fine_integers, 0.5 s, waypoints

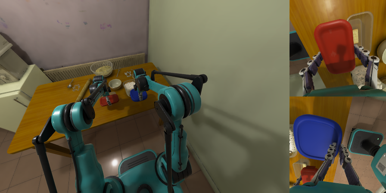R 552 -178 164, 0 0 -100, -100 4 0, 11. L 678 90 100, 5 -1 -100, 100 1 5, 96. Camera 47 -27 821, 59 -22 -77, -35 -94 0
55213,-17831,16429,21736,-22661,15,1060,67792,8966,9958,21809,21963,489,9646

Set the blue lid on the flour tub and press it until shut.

60817,-16933,19110,22607,-21822,-7,0,68753,9199,9920,21705,21809,574,8676
